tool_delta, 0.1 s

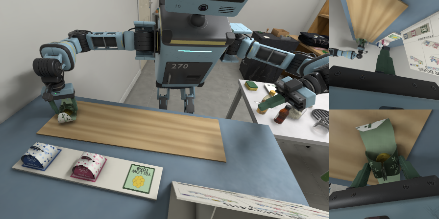R -426 498 557, -1 100 0, -93 -1 -37, 68. L 354 310 409, -82 56 -10, 11 -1 -99, 0. Base. Camera 534, 4 64 76, 100 -7 0

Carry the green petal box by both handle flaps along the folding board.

R500500500500500500495 L500500500500500500501 B500500500
